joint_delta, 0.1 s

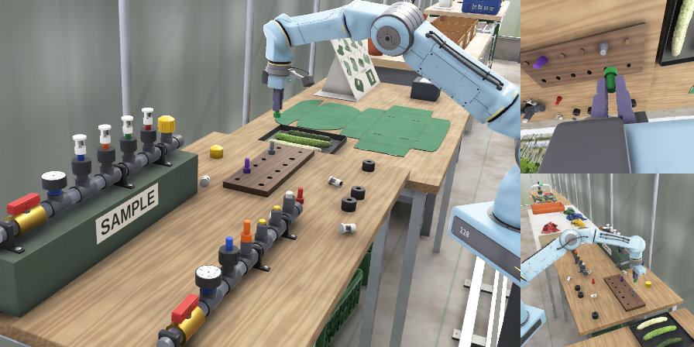R joints 43 53 -23 56 -6 88 -44, 465 -525 152, 0 0 -100, -70 -71 0, 11. Torso joints 512. Base. Camera 1078 882 571, -35 -86 -37, -93 36 5

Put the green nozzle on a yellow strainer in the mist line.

R438457497587514449554498 B500500500
